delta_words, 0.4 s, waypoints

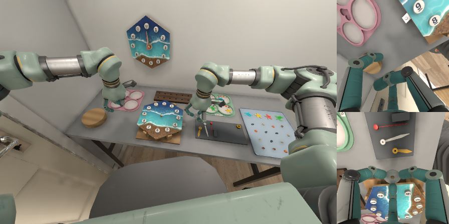R 146 460 363, 0 100 0, -70 0 -71, 29, tips 0 -23 133, 19 11 133, -19 11 133. L -248 409 384, -18 98 7, 91 19 -36, 46, tips 0 -29 102, 28 -16 147, -28 -16 147. Base. Camera 560, 0 76 65, 100 0 0

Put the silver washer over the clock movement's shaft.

R left 166 away 32 tipaway 0 close 15t500502499i494497497m504497497 L left 1 tipaway 0 open 1t500500500i500500500m500499500 B500500500
